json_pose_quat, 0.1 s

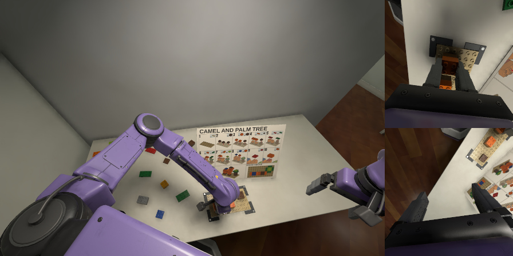R 370 -300 1085, 0 0 -100, 26 97 0, 94. L 317 -21 804, 0 0 -100, 86 51 0, 31. Base. Camera 123 27 1537, 61 23 -76, 35 -93 0
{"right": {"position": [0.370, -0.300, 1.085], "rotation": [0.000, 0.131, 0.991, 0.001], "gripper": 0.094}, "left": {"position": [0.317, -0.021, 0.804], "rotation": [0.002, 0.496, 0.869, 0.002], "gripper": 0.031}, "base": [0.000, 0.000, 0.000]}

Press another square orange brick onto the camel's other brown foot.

{"right": {"position": [0.369, -0.300, 1.086]}, "left": {"position": [0.317, -0.021, 0.803], "rotation": [0.002, 0.492, 0.871, 0.002], "gripper": 0.049}}
